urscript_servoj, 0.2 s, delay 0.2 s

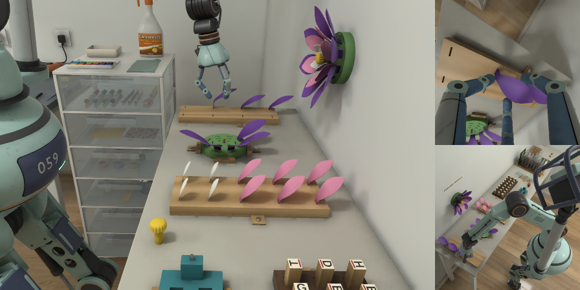R joints -51 42 97 -27 31 65, 371 424 72, 21 3 -98, 97 13 21, 52, tips 0 -33 146, 30 17 147, -29 16 146. Torso joints 290. Base. Camera 481 -534 365, -10 89 -44, 99 13 3
servoj([-0.8868, 0.7276, 1.6858, -0.4728, 0.5373, 1.1319])
rq_move(162)
set_thumb([0.000, -0.033, 0.146])
set_index([0.030, 0.017, 0.147])
set_middle([-0.029, 0.016, 0.146])
set_torso([0.290])
set_base([0.000, 0.000, 0.0000])

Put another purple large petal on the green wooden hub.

servoj([-0.8304, 0.6266, 1.7713, -0.4025, 0.5036, 0.8461])
rq_move(165)
set_index([0.029, 0.017, 0.147])
set_middle([-0.027, 0.016, 0.147])
